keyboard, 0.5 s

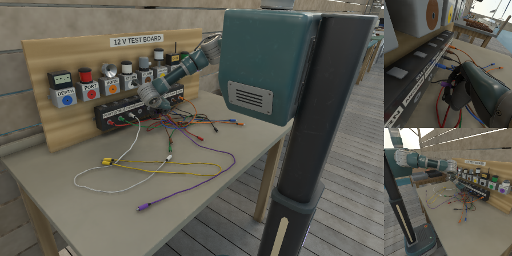R -150 495 1093, -25 90 36, 64 -13 76, 1, tips 17 35 107, 19 57 108, 6 45 62, -10 44 55, -22 42 50. Base. Camera 557, 2 46 89, 100 -5 0

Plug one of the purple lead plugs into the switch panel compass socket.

> a5 w7 e2 j1 x1
